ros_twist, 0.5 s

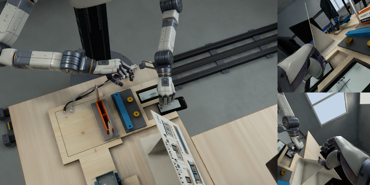R 529 -32 283, 50 43 -75, 0 87 50, 32, tips 15 24 124, 24 70 125, 6 70 125, -10 40 66, -21 39 60. L 580 124 38, 47 -17 -87, -81 30 -50, 0, tips 22 -44 80, 17 -46 124, 6 -44 74, -10 -40 66, -22 -39 60. Camera 1143 -249 1340, -45 20 -87, 37 93 2

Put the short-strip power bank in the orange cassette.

right_twist: {linear: {x: 0.000, y: 0.000, z: 0.000}, angular: {x: 0.00, y: 0.00, z: 0.00}}
right_gripper: {position: 0.032}
right_thumb: {thumb_x: 0.000, thumb_y: 0.000, thumb_z: 0.000}
right_index: {index_x: 0.000, index_y: 0.000, index_z: 0.000}
right_middle: {middle_x: 0.000, middle_y: 0.000, middle_z: 0.000}
right_ring: {ring_x: 0.000, ring_y: 0.000, ring_z: 0.000}
right_little: {little_x: 0.000, little_y: 0.000, little_z: 0.000}
left_twist: {linear: {x: -0.001, y: 0.101, z: 0.066}, angular: {x: 0.00, y: 0.00, z: 0.00}}
left_gripper: {position: 0.000}
left_thumb: {thumb_x: 0.000, thumb_y: 0.000, thumb_z: 0.000}
left_index: {index_x: 0.000, index_y: -0.011, index_z: 0.003}
left_middle: {middle_x: 0.000, middle_y: 0.000, middle_z: 0.000}
left_ring: {ring_x: 0.000, ring_y: 0.000, ring_z: 0.000}
left_little: {little_x: 0.000, little_y: 0.000, little_z: 0.000}
